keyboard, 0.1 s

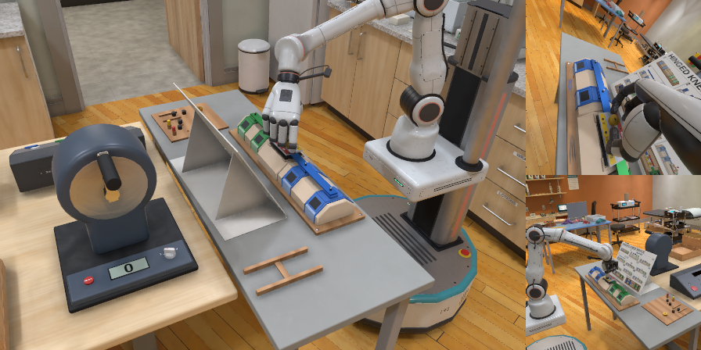R 93 733 1151, 1 100 -3, -19 -3 -98, 14, tips 17 40 154, 33 90 156, 9 62 100, -14 58 89, -31 57 79. Base. Camera 825, 1 59 81, 100 -2 0

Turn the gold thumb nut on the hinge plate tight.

> x9 thumb -1 2 0 index 0 -2 0
